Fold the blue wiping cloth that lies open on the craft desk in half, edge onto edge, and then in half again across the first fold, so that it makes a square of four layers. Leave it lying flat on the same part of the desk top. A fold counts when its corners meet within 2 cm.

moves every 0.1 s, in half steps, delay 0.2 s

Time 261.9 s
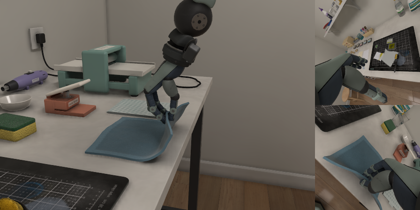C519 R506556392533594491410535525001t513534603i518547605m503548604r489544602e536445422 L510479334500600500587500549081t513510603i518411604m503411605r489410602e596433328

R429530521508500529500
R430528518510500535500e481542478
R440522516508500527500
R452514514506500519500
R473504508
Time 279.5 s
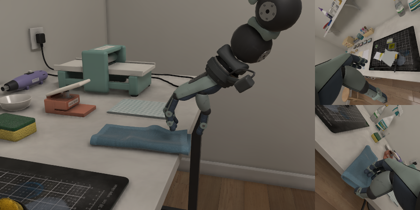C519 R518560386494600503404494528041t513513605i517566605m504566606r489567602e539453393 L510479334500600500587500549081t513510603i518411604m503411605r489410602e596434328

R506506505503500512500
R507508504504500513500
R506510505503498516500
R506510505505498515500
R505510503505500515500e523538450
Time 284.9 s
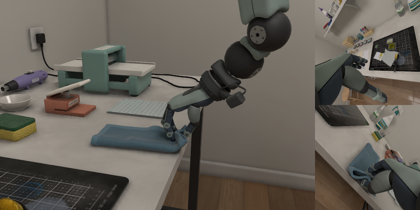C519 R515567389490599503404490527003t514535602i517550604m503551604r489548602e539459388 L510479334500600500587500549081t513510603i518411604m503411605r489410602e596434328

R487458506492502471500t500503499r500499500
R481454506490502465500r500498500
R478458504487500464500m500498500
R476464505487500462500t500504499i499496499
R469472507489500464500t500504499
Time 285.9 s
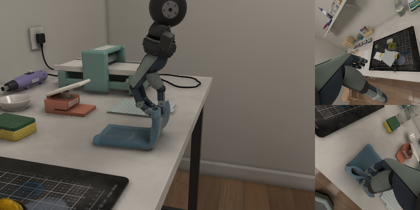C519 R500553393543589487414545525004t513533603i517549605m503550605r489546602e535446425 L510479334500600500587500549081t513510603i518411604m503411605r489410602e596434328

R500498500500500500500
Rr500499500
hold
hold
R498502501
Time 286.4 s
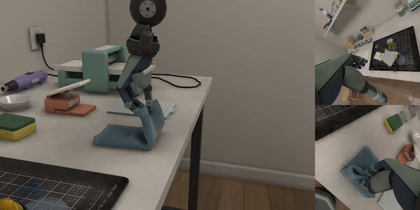C519 R498553393545588486415547525004t513533603i517549605m503550605r489545602e535447425 L510479334500600500587500549081t513510603i518411604m503411605r489410602e596434328

R480512504502500508500
R459524510506500515500
R439530514508500519500
R432530516506500519500
R438524516505500517500
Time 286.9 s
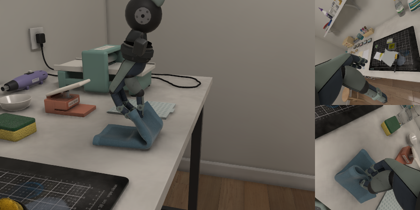C519 R489557395538592489412539526004t513533603i517549605m503550605r489545602e532451422 L510479334500600500587500549081t513510603i518411604m503411605r489410602e596434328

R451516512503500512500
R474504505502500506500
hold
hold
hold
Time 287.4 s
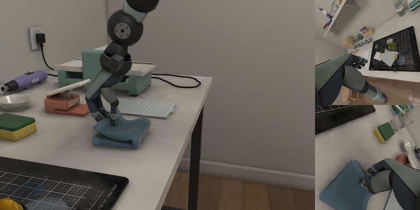C519 R478561397530595492409531527004t513533603i517549605m503550605r489545602e530457419 L510479334500600500587500549081t513510603i518411604m503411605r489410602e596434328

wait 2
Rt500501500i500499500m500499500r500503500
R502498499501500502500t499495501i501502500m500502500r500507500
R500496500501500504500t499491501i501505500m500505500r500508500
R496492501502500506500t499493501i500503500m500503500
R490488503503500510500t500492501i500505501m500505501r500506500
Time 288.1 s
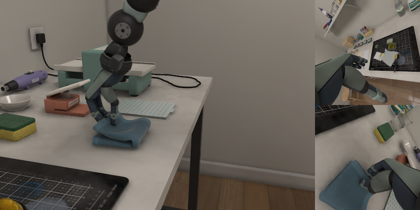C519 R478561397529595492409530527007t513531604i518550605m503551605r489549602e530457419 L510479334500600500587500549081t513510603i518411604m503411605r489410602e596434328

R484482503504500513500t500497500i500502500m500502500r500503500
R484470503505500517500t500496500i500504500m500503500r500504500
R489462497504500513500t500499500i500501500m500501500r500501500
R498466480501500502500
R508482462499502498500t500501500
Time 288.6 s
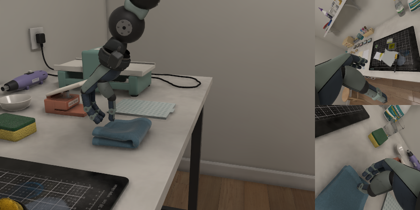C519 R474557398519598495406520528021t512522604i518556605m503556605r489556602e532454418 L510479334500600500587500549081t513510603i518411604m503411605r489410602e596434328

R514508450502502506500
R517530451504500513500
R512542463
R508542479
R504534493
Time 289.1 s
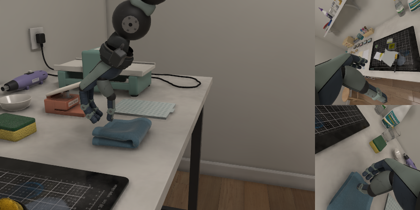C519 R476558388514599496405514529020t512523604i518556606m503556605r489556602e532456410 L510479334500600500587500549081t513510603i518411604m503411605r489410602e596434328

R504522499
R504510499
R504498499
R504480499500500500500
R504460501501498502500t500497500i500504500m500503500r500503501
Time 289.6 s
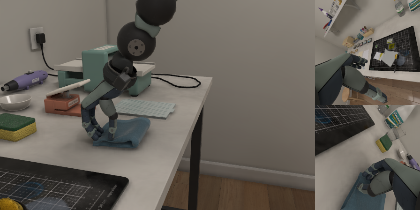C519 R476564387513599496405514529019t512523604i517555605m503556605r489556602e531460408 L510479334500600500587500549081t513510603i518411604m503411605r489410602e596434328

R507440502499490504500t500493500i500508500m500508500r500507500
R515426508500482506500t500490500i500510500m500510500r500510500e519444536
R527416519500476508500t500489500i500511500m500511500r500511500
R540416530500472508500t500489500i500511500m500510500r500511500
R552424541500472508500t500488500i500511500m500511500r500511500
